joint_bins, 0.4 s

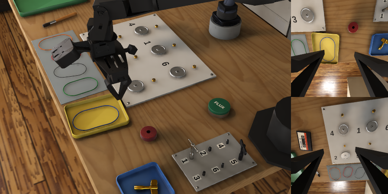R joints 58 17 80 -2 84 55, 296 -99 148, 1 -3 -100, -7 100 -3, 66. L joints 25 16 85 0 79 26, 452 291 131, -1 1 -100, -3 100 1, 62. Camera 591 932 708, -23 -69 -68, -94 33 -2

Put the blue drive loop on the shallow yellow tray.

128 128 128 128 128 128 255 128 127 128 128 129 128 255
